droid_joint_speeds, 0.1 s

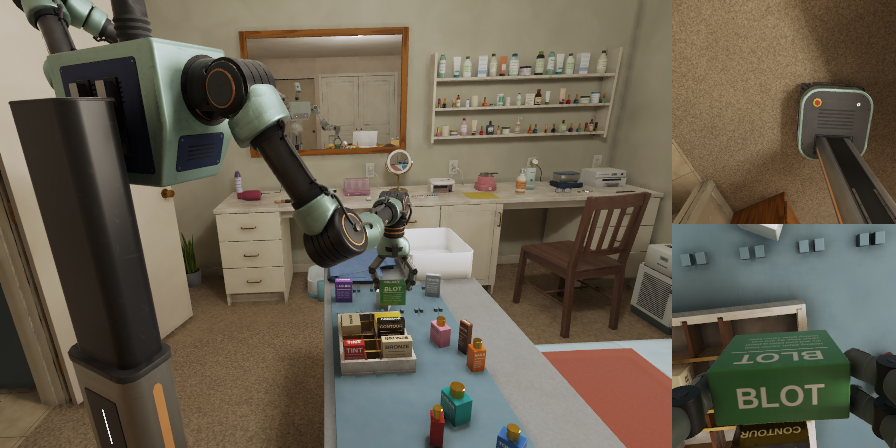R joints 1 31 92 31 -93 65, 425 -414 156, 0 -1 -100, 44 -90 1, 68, tips 0 -45 145, 12 40 147, -12 41 147. L joints -3 145 128 -43 56 -65, 375 322 542, 0 0 -100, 0 -100 0, 126, tips 0 75 145, 12 -74 147, -12 -74 147. Torso joints 922. Base. Camera -466 -708 633, 84 45 -30, 46 -89 -3

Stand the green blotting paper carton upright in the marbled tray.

[-0.04, -0.16, -0.03, -0.12, 0.04, -0.18, 0.58, 0.000, 0.000, 0.000, 0.000, 0.000, 0.000, 0.000, 0.000, 0.000, -0.01, 0.03, -0.01, 0.02, -0.02, -0.01, 0.00, 0.000, 0.000, 0.000, 0.000, 0.000, 0.000, 0.000, 0.000, 0.000, 0.000, 0.000, 0.000, 0.00]
